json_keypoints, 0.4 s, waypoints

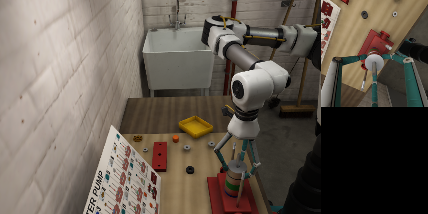R 381 164 175, 0 0 -100, -100 -2 0, 52, tips 0 -32 199, 27 16 199, -28 17 199. Camera 560 731 788, 7 -83 -56, -100 -5 -5
{"arm": {"points": [381.4, 164.2, 295.1, 417.1, 165.0, 175.0, 345.3, 163.4, 175.1], "thumb": [0.0, -32.3, 198.7], "index": [27.0, 16.2, 199.4], "middle": [-28.4, 17.1, 199.3]}}

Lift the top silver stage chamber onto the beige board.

{"arm": {"points": [384.6, 159.0, 389.0, 412.8, 159.7, 268.9, 355.9, 158.4, 269.0], "thumb": [0.0, -18.0, 195.1], "index": [8.8, 5.1, 193.8], "middle": [-10.7, 5.8, 194.4]}}
